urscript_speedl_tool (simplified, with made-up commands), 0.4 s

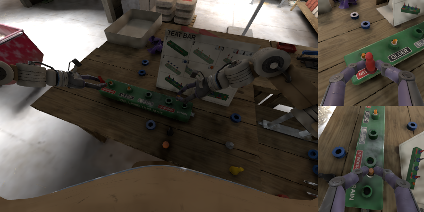R 93 425 328, -66 72 19, 28 0 96, 8, tips 0 -12 146, 0 12 147. L -279 421 406, 53 67 52, 70 -1 -72, 16, tips 0 16 146, 0 -17 147. Base. Head 0 57. Camera 543, 0 84 54, 100 0 0

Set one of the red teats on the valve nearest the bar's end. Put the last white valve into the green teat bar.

right: speedl(in_tool([0.016, -0.005, 0.028, 0.01, 0.01, 0.00]), a=5)
right: rq_move(255)
right: set_thumb([0.000, 0.000, 0.000])
right: set_index([0.000, 0.000, 0.000])
left: speedl(in_tool([-0.003, -0.043, 0.016, 0.03, 0.01, -0.04]), a=5)
left: rq_move(254)
left: set_thumb([0.000, 0.000, 0.000])
left: set_index([0.000, 0.000, 0.000])
set_base([0.000, 0.000, 0.000])
set_head([0.00, 0.00])
